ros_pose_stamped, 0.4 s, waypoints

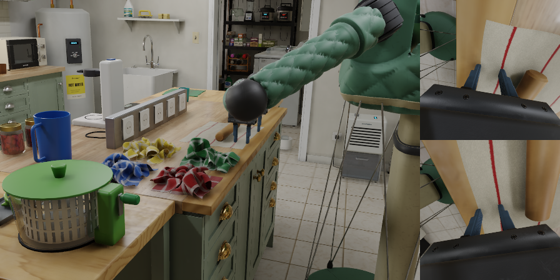R 528 -68 923, 0 0 -100, 100 0 0, 36. L 532 134 923, 0 0 -100, 100 0 0, 40. Base. Camera 139 1725 1400, 30 -91 -28, -95 -32 2
right_pose: {position: {x: 0.5284, y: -0.0684, z: 0.9232}, orientation: {x: 0.709, y: 0.706, z: 0.001, w: 0.001}}
right_gripper: {position: 0.0359}
left_pose: {position: {x: 0.5319, y: 0.1338, z: 0.9232}, orientation: {x: -0.708, y: -0.707, z: 0.001, w: 0.000}}
left_gripper: {position: 0.0399}
base: {forward: 0.0000, left: 0.0000, turn_left: 0.000}

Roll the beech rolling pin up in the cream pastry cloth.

right_pose: {position: {x: 0.5303, y: -0.0680, z: 0.9221}, orientation: {x: 0.709, y: 0.706, z: 0.000, w: 0.001}}
right_gripper: {position: 0.0259}
left_pose: {position: {x: 0.5338, y: 0.1342, z: 0.9219}, orientation: {x: -0.708, y: -0.707, z: 0.002, w: 0.001}}
left_gripper: {position: 0.0299}
base: {forward: 0.0000, left: 0.0001, turn_left: 0.000}
